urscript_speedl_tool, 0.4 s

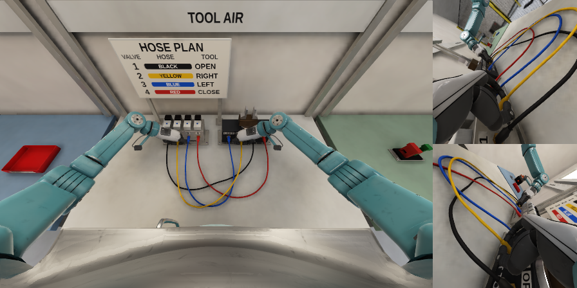R 117 583 402, -12 97 21, -99 -12 -1, 2, tips 18 35 106, 18 58 107, 7 45 62. L -183 583 402, 13 97 23, -99 12 3, 2, tips 18 -34 106, 18 -58 107, 6 -46 62. Base. Head 0 56. Camera 635, 0 82 57, 100 0 0

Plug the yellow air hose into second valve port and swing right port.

speedl(in_tool([-0.028, -0.003, 0.007, 0.00, -0.04, -0.01]), a=5) # right
rq_move(255) # right
set_thumb([0.000, 0.000, 0.000]) # right
set_index([0.000, 0.000, 0.000]) # right
set_middle([0.000, 0.000, 0.000]) # right
speedl(in_tool([-0.027, 0.003, 0.004, -0.02, -0.04, 0.01]), a=5) # left
rq_move(255) # left
set_thumb([0.000, 0.000, 0.000]) # left
set_index([0.000, 0.000, 0.000]) # left
set_middle([0.000, 0.000, 0.000]) # left
set_base([0.000, 0.000, 0.000])
set_head([0.00, 0.00])
